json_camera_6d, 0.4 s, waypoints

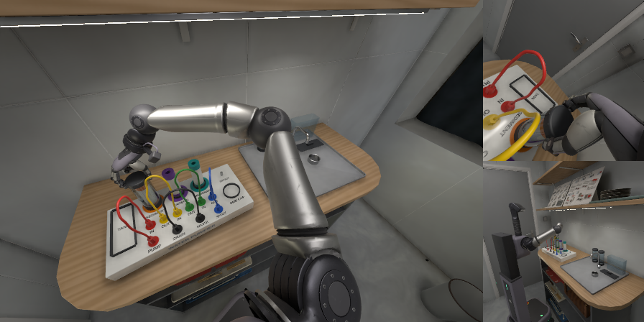R -311 58 481, 2 71 71, -93 27 -25, 52, tips 12 8 105, 21 71 105, 5 72 105, -8 35 48. Base. Head -43 45. Camera 1411, 0 -71 -70
{"arm": {"position": [-0.311, 0.058, 0.481], "rotation": [0.369, 0.654, -0.660, -0.929, 0.272, -0.251], "gripper": 0.052, "thumb": [0.012, 0.008, 0.105], "index": [0.021, 0.071, 0.105], "middle": [0.005, 0.072, 0.105], "ring": [-0.008, 0.035, 0.048]}, "base": [0.000, 0.000, 0.000], "head": [-0.742, 0.780]}

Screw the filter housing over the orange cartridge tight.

{"arm": {"position": [-0.311, 0.059, 0.481], "rotation": [-0.561, 0.575, -0.595, -0.828, -0.391, 0.402], "gripper": 0.038, "thumb": [0.014, 0.012, 0.105], "index": [0.020, 0.067, 0.105], "middle": [0.005, 0.068, 0.105], "ring": [-0.009, 0.036, 0.047]}, "base": [0.000, 0.000, -0.001], "head": [-0.727, 0.770]}
